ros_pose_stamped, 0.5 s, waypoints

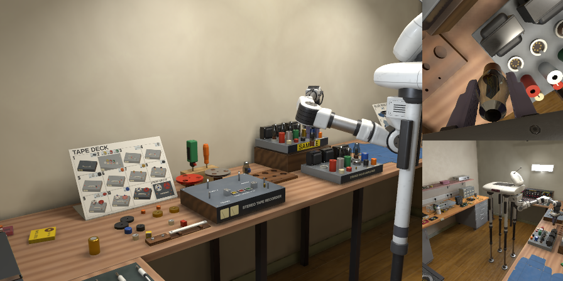R 726 -64 215, 0 0 -100, -47 -88 0, 36. Base. Camera -560 1444 610, 81 -55 -21, -57 -82 -3
pose: {position: {x: 0.7263, y: -0.0643, z: 0.2148}, orientation: {x: -0.970, y: 0.243, z: 0.000, w: 0.001}}
gripper: {position: 0.0359}
base: {forward: 0.0000, left: 0.0000, turn_left: 0.000}

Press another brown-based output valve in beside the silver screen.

pose: {position: {x: 0.6697, y: -0.1478, z: 0.1598}, orientation: {x: -0.944, y: 0.330, z: -0.001, w: -0.001}}
gripper: {position: 0.0259}
base: {forward: 0.0001, left: -0.0001, turn_left: 0.000}
